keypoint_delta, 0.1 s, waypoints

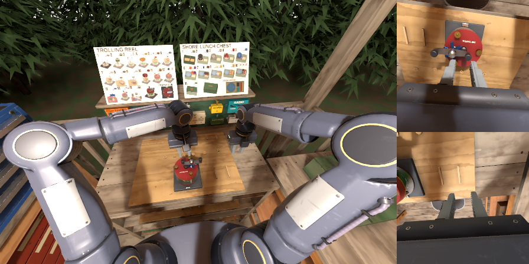R 186 509 390, 0 100 0, 99 0 13, 31. L -61 483 353, 0 100 0, -99 0 -16, 28. Base. Camera 723, 0 70 71, 100 0 0

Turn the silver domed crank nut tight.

R501500501498499500498500501 L468496490515500472484500528 B500500500
